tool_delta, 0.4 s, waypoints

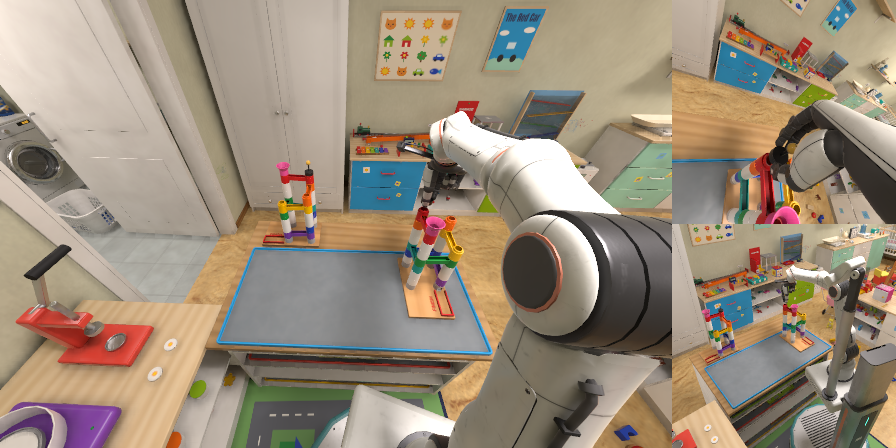R 311 463 634, 0 100 -1, 53 0 85, 30, tips 22 41 176, 33 94 178, 9 92 178, -15 61 79, -31 60 72. Base. Camera 1633, 0 68 74, 100 0 0

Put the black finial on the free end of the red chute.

R501501513500500500486t501510498i499495499m500496498r500500500l501500500 B500500500
